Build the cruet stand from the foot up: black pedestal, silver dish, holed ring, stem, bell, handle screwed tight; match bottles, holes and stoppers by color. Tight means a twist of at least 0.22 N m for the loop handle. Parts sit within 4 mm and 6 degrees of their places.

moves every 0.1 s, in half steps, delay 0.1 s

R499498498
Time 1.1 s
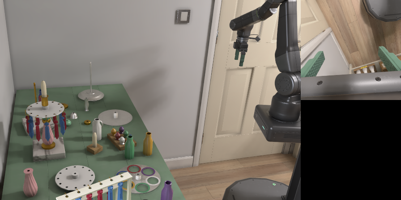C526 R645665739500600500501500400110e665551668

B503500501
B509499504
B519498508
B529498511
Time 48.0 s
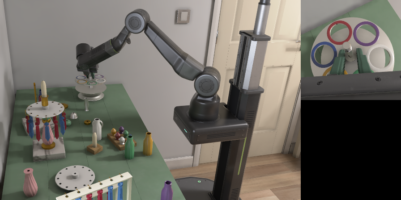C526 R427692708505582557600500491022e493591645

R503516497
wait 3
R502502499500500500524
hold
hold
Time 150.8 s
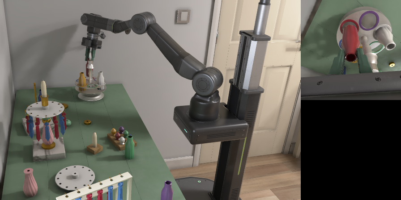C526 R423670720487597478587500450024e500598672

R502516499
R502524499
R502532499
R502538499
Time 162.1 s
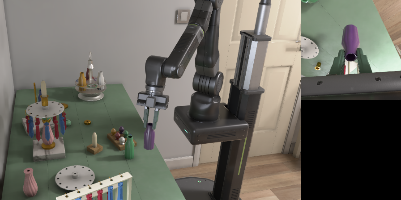C526 R510662534493597475597500474023e566547600

R457438609
R457440609
R457444609
R455452611
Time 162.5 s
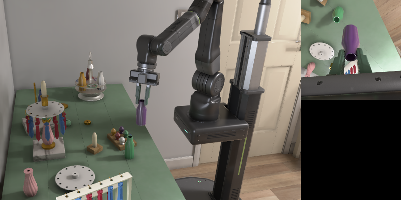C526 R501649557493597475597500475023e572545615

R454466614
R453476616
R451486618
R450494621
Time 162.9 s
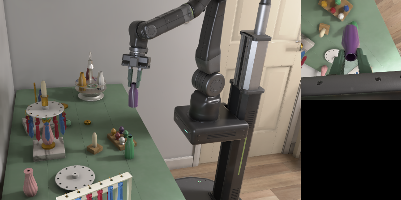C526 R491643582493596475597500475023e574544620

R451500623
R451500623
R451500623
R450500621
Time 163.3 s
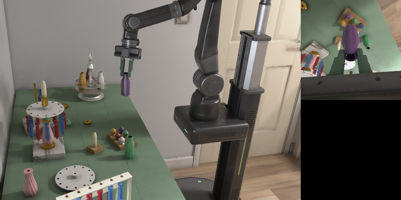C526 R481643608493596474597500474023e568545621

R450500621
R451500623
R451502623
R451502623
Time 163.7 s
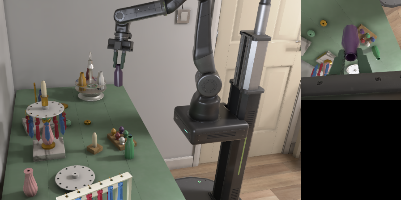C526 R471643634493596475597500474023e555547626

R451500623
R453500622
R453500622
R452500620
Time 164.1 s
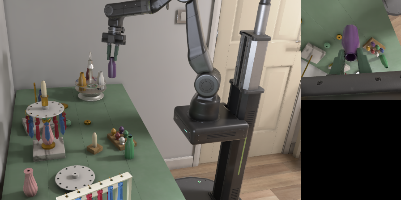C526 R460643661494597475597500474023e541552636

R452500620
R454500620
R456498619
R455498617
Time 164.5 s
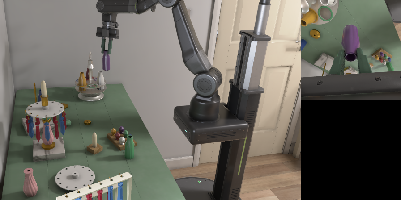C526 R449644687494597475597500475023e526562649

R456502613
R459510608
R464528592
R473548571
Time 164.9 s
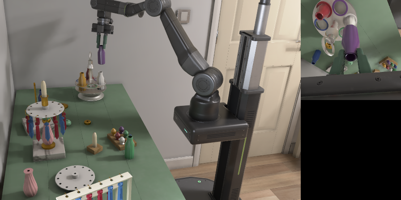C526 R440647711494597475597500475023e513577664

R484570544
R492582523
R498578509
R502562501
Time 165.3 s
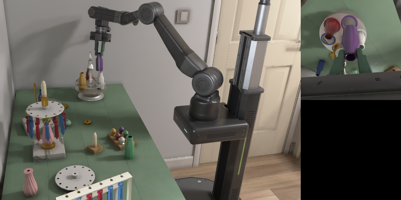C526 R437663717494597475597500474023e508586670

R503542497
R503520497
R502506499
R502500499
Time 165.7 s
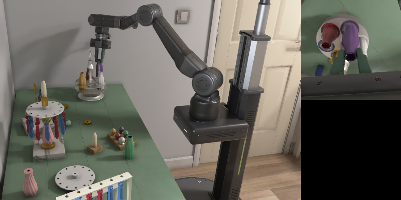C526 R437670717493597475597500474023e507587671

hold
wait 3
R503496497
R505496496
R505496496
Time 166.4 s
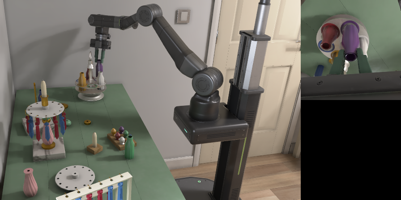C526 R437670717493597475597500474023e507587670

hold
hold
R501502498
R499506498
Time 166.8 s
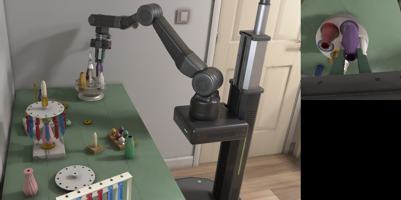C526 R438670717493597475597500474023e507587670

R499516498
R501524498
R503534497
R501538498
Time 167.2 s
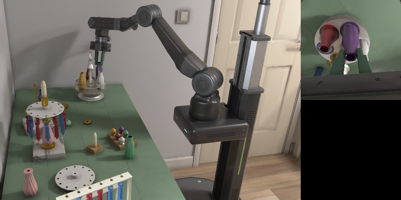C526 R437675717493597475597500474023e506589671

R504536501
R504528499
R504516499
R502508499
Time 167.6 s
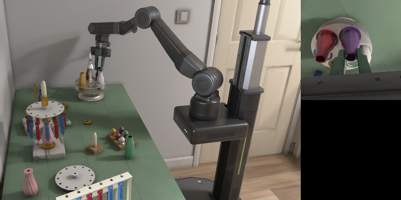C526 R437682717493597475597500474023e505591672

hold
hold
R502502499500500500521
hold
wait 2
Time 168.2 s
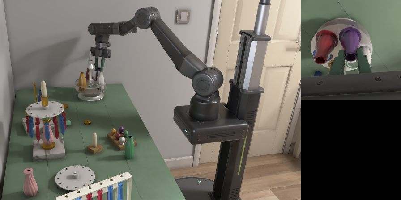C526 R437682717493597475597500474029e505592672

hold
hold
hold
hold
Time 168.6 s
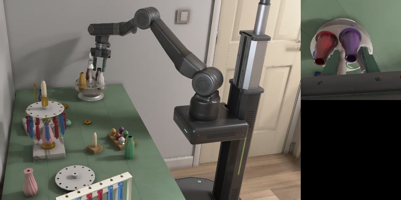C526 R437683717493597475597500474044e505592672

R504488499
R504478501
R503458503
R503438503
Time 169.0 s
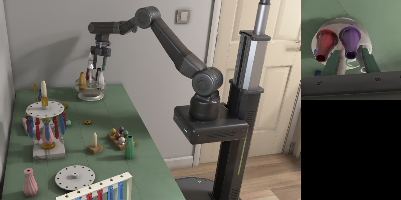C526 R437678717493597475597500474044e506590671

R504412501
R504394499
R499388490502496499500
R495394476504492499500
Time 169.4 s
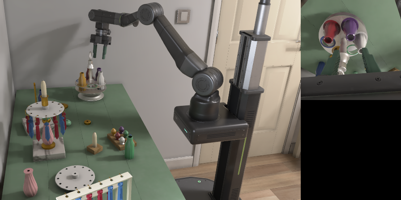C526 R437657717493597476597500475044e509584669

R486416454510488497500
R480440433514482498500
R472466410518474497500
R464484398522468498500
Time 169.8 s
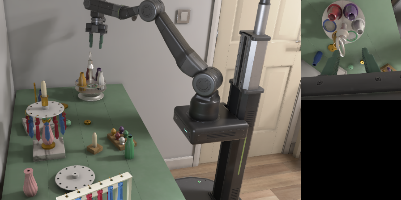C526 R433644704498599484599500489044e509578658

R448496394527466498500
R435498400527466500500
R420502413526466503500
R409506425526464505500
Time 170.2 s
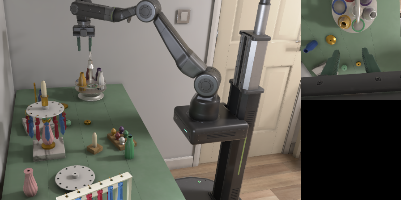C526 R418643682500600504599500515044e503578642

R402518437525464507500
R403532445526466509500
R406554457524466512500
R408570464524464512500
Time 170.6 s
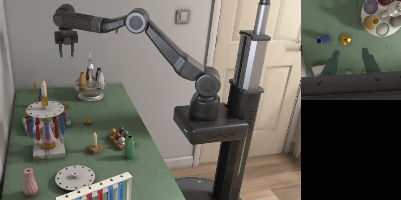C526 R397651670491597522592500540044e492591633

R411582474523464514500
R414590475523464516500
R423590479519468515500
R434586480517472514500
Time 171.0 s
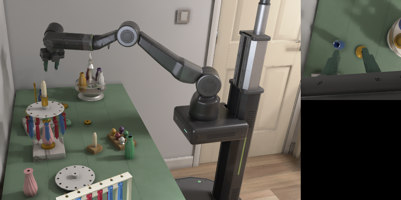C526 R378670664475591533578499562044e483605627

R450572487512480513500
R466554491507486510500
R484534496504492505500
R496522499
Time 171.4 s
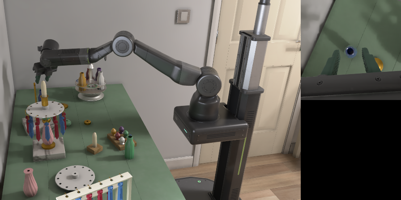C526 R370682662465587535570500571044e479613625

hold
hold
hold
hold
R501506502
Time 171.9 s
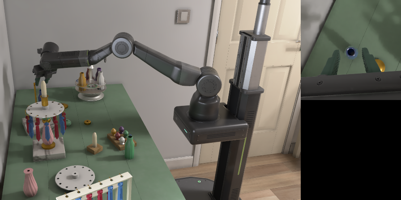C526 R369684663465587535570500571044e479614625

R499516502
R497532505
R495540506
R497542505
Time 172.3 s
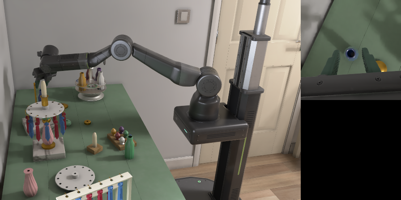C526 R368690664465587535570500571044e477619626

R501538502
R500524500501500502500
R502512499
R504504499
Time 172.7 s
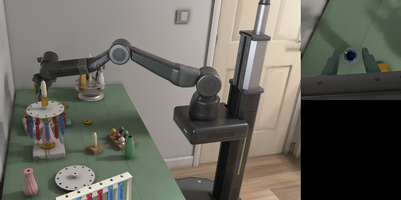C526 R368696664464587535570500571044e476622626

hold
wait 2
R502496499500500500460
R502496499500500500460
R502498499500500500460
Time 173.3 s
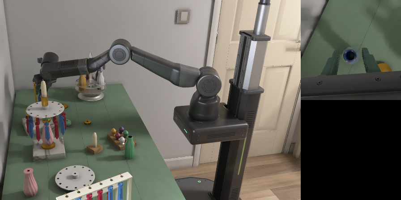C526 R368696664464587535570500571044e476622626

R503498497500500500466
hold
hold
hold
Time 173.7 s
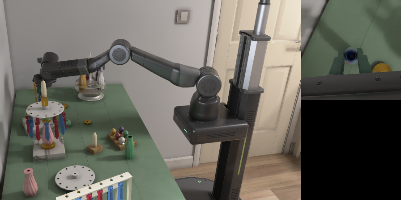C526 R368696664465587535570500571024e476622626

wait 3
R502490499
R504482501500502500500
R510466507500508500500
R519452515500516500500
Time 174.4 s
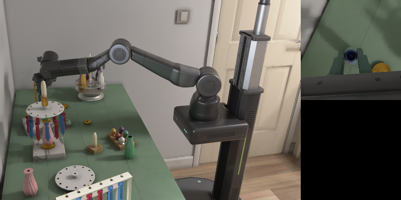C526 R368693665466587536572500569024e477621626

R528436525500526500500
R537424535500536500500
R546420545500546500500
R553420553500552500500
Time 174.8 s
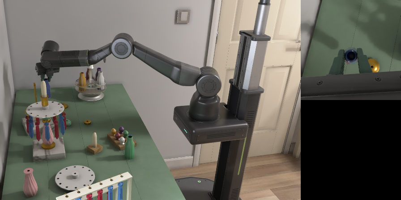C526 R376678672476587543587500549024e479614628

R559432560502554499500
R566444562502556499500
R572462568500556500500
R576476574500556500500
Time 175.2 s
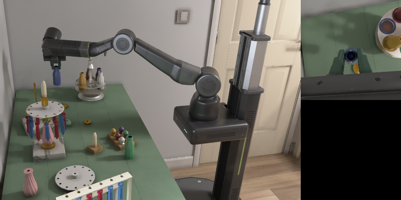C526 R389667686495587549600500510024e481611634

R579488577500556500500
R578494575502556499500
R575500572502552499500
R567506564500544500500
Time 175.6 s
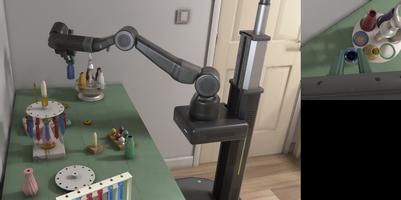C526 R405666703515587548595500469024e482610643

R551508547500534500500
R537510533500524500500
R522510517500514500500
R512508507500506500500
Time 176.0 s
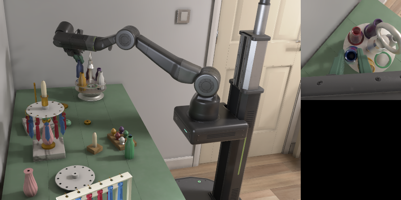C526 R413668711524587543587500451024e483611649

hold
hold
hold
R502502499
R502508499
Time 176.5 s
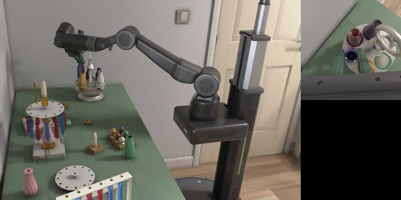C526 R413669711524587543587500451024e483612649

R504516499
R504524499
R503532497
R503538497
